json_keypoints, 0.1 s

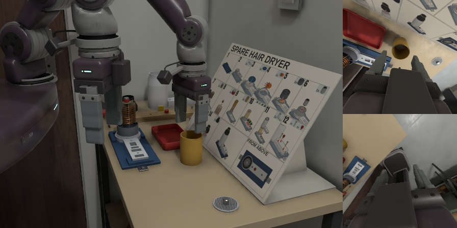R 316 -193 202, 1 0 -100, -25 -97 0, 71. L 484 53 108, 0 0 -100, 53 -85 0, 70. Base. Camera 411 -738 429, 3 93 -35, 100 -3 0
{"right": {"points": [315.1, -192.5, 322.4, 327.5, -148.5, 202.4, 304.2, -236.8, 202.4]}, "left": {"points": [484.2, 52.9, 227.8, 507.8, 14.9, 107.6, 460.0, 91.5, 107.9]}, "base": [0.0, 0.0, 0.000]}

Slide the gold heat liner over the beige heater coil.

{"right": {"points": [315.1, -192.5, 322.3, 327.5, -148.6, 202.3, 304.2, -236.9, 202.3]}, "left": {"points": [486.5, 52.5, 216.0, 510.0, 14.5, 95.8, 462.3, 91.1, 96.2]}, "base": [0.0, -0.1, 0.000]}
